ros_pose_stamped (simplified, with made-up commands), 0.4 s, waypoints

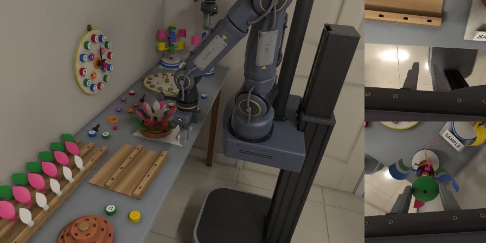R 407 -576 284, 0 1 -100, 68 -73 -1, 50. L 262 297 122, 0 0 -100, -4 -100 0, 23. Base. Camera 52 1056 680, 24 -81 -53, -95 -31 4
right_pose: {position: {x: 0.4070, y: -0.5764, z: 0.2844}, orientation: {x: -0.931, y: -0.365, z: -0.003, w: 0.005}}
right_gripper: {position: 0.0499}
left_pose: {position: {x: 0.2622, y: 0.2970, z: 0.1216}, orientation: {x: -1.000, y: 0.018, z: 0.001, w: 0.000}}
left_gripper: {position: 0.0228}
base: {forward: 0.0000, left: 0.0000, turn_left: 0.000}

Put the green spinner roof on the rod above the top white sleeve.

right_pose: {position: {x: 0.4067, y: -0.5762, z: 0.2655}, orientation: {x: -0.931, y: -0.365, z: -0.002, w: 0.006}}
right_gripper: {position: 0.0400}
base: {forward: -0.0001, left: 0.0001, turn_left: 0.000}
